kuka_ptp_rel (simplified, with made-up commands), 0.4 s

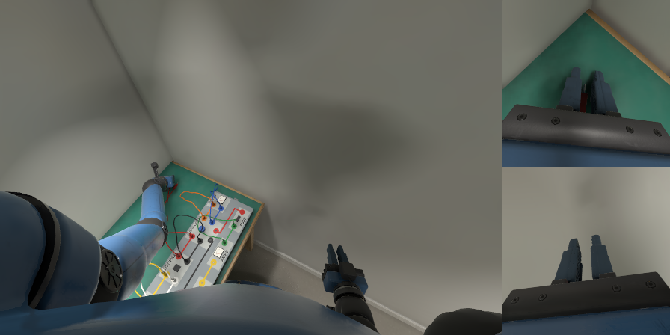R joints 0 -62 144 -1 -21 1, 283 -216 274, 87 0 -49, 0 100 0, 18. L joints 36 23 42 32 -28 135, 588 520 18, 66 17 -73, 25 -97 0, 19. Torso joints 824. Base. Camera 101 12 919, 57 9 -82, 16 -99 0

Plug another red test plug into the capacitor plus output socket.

R: PTP_REL {A1 0.44, A2 -0.20, A3 0.01, A4 0.98, A5 0.25, A6 -1.11}
L: PTP_REL {A1 0.83, A2 -6.06, A3 13.54, A4 -6.34, A5 -7.62, A6 6.58}
